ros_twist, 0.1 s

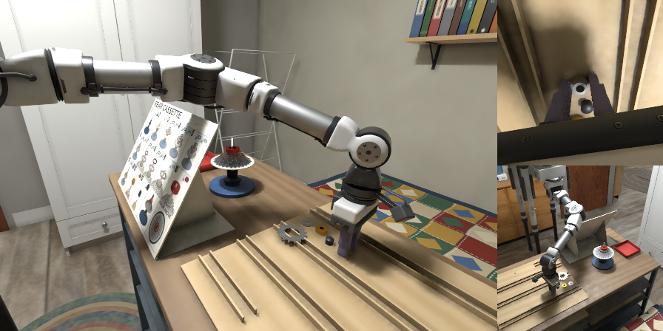R 777 -338 22, 0 0 -100, -99 -13 0, 26. Base. Camera 345 -548 377, 56 74 -38, 80 -60 3

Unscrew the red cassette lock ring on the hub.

twist: {linear: {x: -0.001, y: 0.000, z: 0.130}, angular: {x: 0.00, y: 0.00, z: 0.00}}
gripper: {position: 0.026}
cmd_vel: {linear: {x: 0.000, y: 0.000}, angular: {z: 0.00}}
